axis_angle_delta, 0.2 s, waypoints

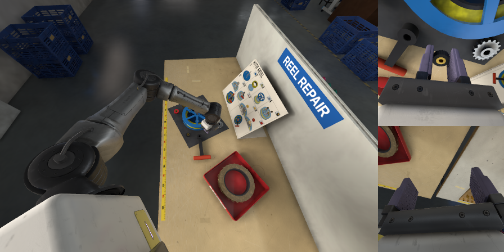R 400 -340 361, 0 0 -100, 0 -100 0, 94. L 517 268 67, 0 0 -100, 100 -1 0, 27. Head 52 60. Camera 201 53 740, 30 39 -87, 79 -61 0

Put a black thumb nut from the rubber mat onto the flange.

right position: 0.0 0.0 0.0
left position: -0.2 1.0 1.7; rotation: -0.02 0.01 1.00 23.5; gripper: 0.0
head: -0.2 0.0
